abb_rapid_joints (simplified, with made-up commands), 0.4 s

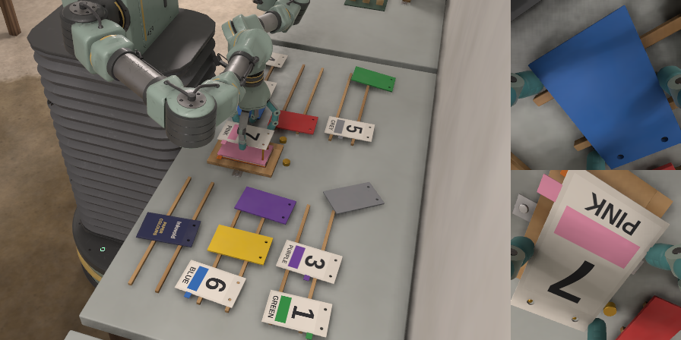R joints 85 34 -90 124 -130 108 145, 392 -113 75, 0 2 -100, -1 100 2, 95, tips 0 -62 146, 45 27 147, -45 27 147. L joints 68 18 -86 129 -153 125 155, 313 32 15, 0 0 -100, 0 100 0, 99, tips 0 62 147, 47 -28 147, -47 -27 147. Torso joints 269. Base. Camera 717 -1149 968, -21 69 -69, 95 30 2
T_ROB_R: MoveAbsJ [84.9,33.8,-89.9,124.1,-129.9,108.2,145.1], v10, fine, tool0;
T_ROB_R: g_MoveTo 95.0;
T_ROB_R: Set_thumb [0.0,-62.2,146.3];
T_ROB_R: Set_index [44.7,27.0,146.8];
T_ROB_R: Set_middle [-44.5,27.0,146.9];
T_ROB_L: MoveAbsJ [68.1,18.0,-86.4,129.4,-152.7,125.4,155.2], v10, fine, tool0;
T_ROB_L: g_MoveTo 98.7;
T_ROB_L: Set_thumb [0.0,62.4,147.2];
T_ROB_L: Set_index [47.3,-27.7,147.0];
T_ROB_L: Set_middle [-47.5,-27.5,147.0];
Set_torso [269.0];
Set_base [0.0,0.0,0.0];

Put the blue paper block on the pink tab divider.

T_ROB_R: MoveAbsJ [84.2,33.9,-90.3,124.1,-130.6,107.7,145.2], v20, fine, tool0;
T_ROB_R: g_MoveTo 91.8;
T_ROB_R: Set_thumb [0.0,-58.8,146.7];
T_ROB_R: Set_index [44.6,25.7,146.8];
T_ROB_R: Set_middle [-44.5,25.7,146.9];
T_ROB_L: MoveAbsJ [68.0,18.1,-86.4,129.5,-152.7,125.4,155.2], v10, fine, tool0;
T_ROB_L: g_MoveTo 78.3;
T_ROB_L: Set_thumb [0.0,57.3,147.0];
T_ROB_L: Set_index [44.1,-23.5,147.0];
T_ROB_L: Set_middle [-43.8,-23.2,146.9];
Set_base [0.0,0.1,0.0];
